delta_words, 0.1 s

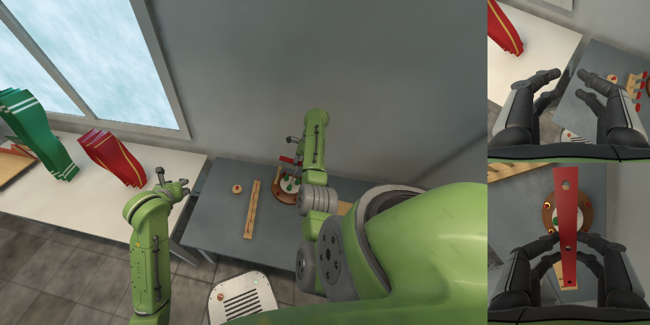R 272 619 502, 0 100 0, 39 0 92, 20, tips 18 -19 145, 18 17 145, -18 18 146, -18 -18 145. L -257 537 319, -15 71 69, 98 0 22, 24, tips 19 20 147, 18 -20 147, -18 -20 146, -18 20 146. Base. Camera 866, 0 78 63, 100 0 0

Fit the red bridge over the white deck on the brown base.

R down 4 ccw 1 close 15t500518492i500473487m500473488r500528486 L right 0 open 1i500500500m500500500r500500500 B500500500
